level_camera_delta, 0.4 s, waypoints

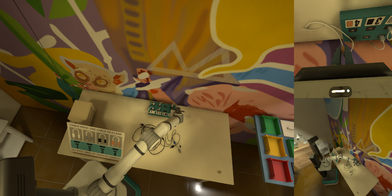R 334 1344 635, 15 75 64, -98 3 19, 10. Base. Camera 2194, 5 87 49, 100 -6 0

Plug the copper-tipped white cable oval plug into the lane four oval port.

R467535501495496504490 B500500500
